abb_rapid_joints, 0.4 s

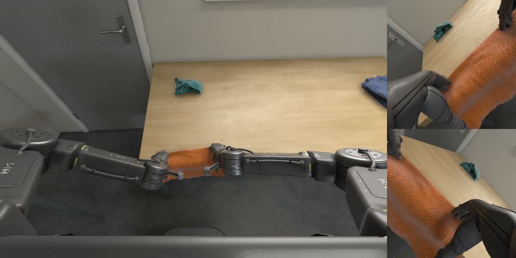R joints 51 41 -97 114 10 -65 82, 420 -88 814, 0 0 -100, 98 21 0, 81, tips 13 -11 103, 17 89 104, 4 84 106, -11 90 102, -23 88 86. L joints 63 38 -117 120 9 -78 112, 387 113 814, 0 0 -100, -100 -8 0, 81, tips 13 11 103, 18 -89 104, 3 -84 106, -11 -90 102, -23 -88 86. Torso joints 789. Base. Head 0 54. Camera 123 0 1450, 58 0 -81, 0 -100 0
T_ROB_R: MoveAbsJ [50.7,40.7,-96.9,113.6,9.9,-64.9,82.2], vmax, fine, tool0;
T_ROB_R: g_MoveTo 80.6;
T_ROB_R: Set_thumb [12.6,-10.9,103.1];
T_ROB_R: Set_index [17.5,89.2,104.2];
T_ROB_R: Set_middle [3.7,84.4,106.1];
T_ROB_R: Set_ring [-11.0,89.8,101.7];
T_ROB_R: Set_little [-23.4,87.8,85.8];
T_ROB_L: MoveAbsJ [63.2,38.1,-116.7,119.5,9.4,-77.9,112.0], vmax, fine, tool0;
T_ROB_L: g_MoveTo 80.6;
T_ROB_L: Set_thumb [12.8,10.6,103.2];
T_ROB_L: Set_index [17.9,-89.5,104.1];
T_ROB_L: Set_middle [2.7,-83.7,106.0];
T_ROB_L: Set_ring [-10.7,-90.3,102.4];
T_ROB_L: Set_little [-23.4,-87.6,85.9];
Set_torso [789.3];
Set_base [0.0,0.0,0.0];
Set_head [0.1,54.4];

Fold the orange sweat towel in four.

T_ROB_R: MoveAbsJ [50.7,40.5,-97.0,113.0,10.6,-64.5,82.0], vmax, fine, tool0;
T_ROB_R: Set_thumb [13.0,-11.1,103.4];
T_ROB_R: Set_index [17.5,88.8,104.5];
T_ROB_R: Set_middle [2.8,89.6,105.8];
T_ROB_R: Set_ring [-10.9,89.4,102.1];
T_ROB_R: Set_little [-23.4,87.4,85.6];
T_ROB_L: MoveAbsJ [63.2,38.1,-116.6,118.8,10.3,-76.9,111.7], vmax, fine, tool0;
T_ROB_L: Set_thumb [12.8,10.4,103.2];
T_ROB_L: Set_index [17.9,-90.1,103.9];
T_ROB_L: Set_middle [3.7,-88.3,106.1];
T_ROB_L: Set_ring [-10.7,-90.4,102.3];
T_ROB_L: Set_little [-24.0,-88.2,85.2];
Set_torso [788.5];
Set_base [0.5,0.0,0.0];
